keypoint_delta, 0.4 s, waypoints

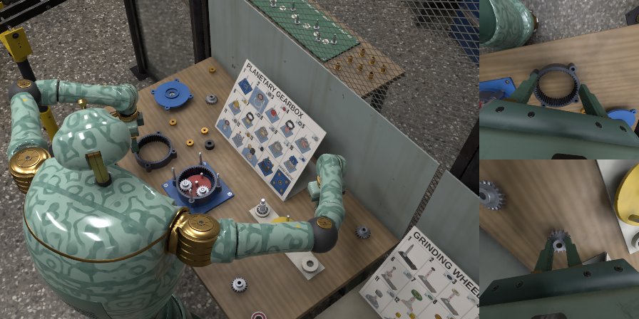R 271 1457 916, 0 100 0, -97 0 -25, 23. L -369 1400 1151, -1 100 0, -22 -1 98, 80. Base. Camera 1511, 0 80 60, 100 0 0

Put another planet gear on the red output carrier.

R367418542489500490508499508 L500500500 B500500500
